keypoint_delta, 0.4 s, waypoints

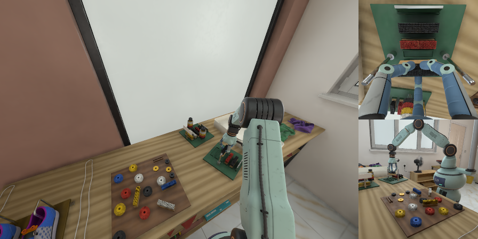R 339 677 577, 0 100 0, -96 0 -28, 20, tips 0 -16 145, 13 5 144, -20 12 147. Base. Camera 780, 0 58 81, 100 0 0

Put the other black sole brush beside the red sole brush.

R497508500494498493523500502t500505498i494501498m511492495 B500500500
